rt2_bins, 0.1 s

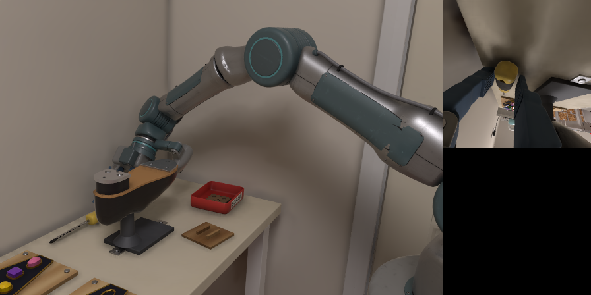R 720 76 20, -6 64 -76, -100 -4 4, 41. Camera 50 686 438, 52 -80 -28, -83 -55 4

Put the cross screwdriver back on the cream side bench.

0 128 128 128 128 128 128 138
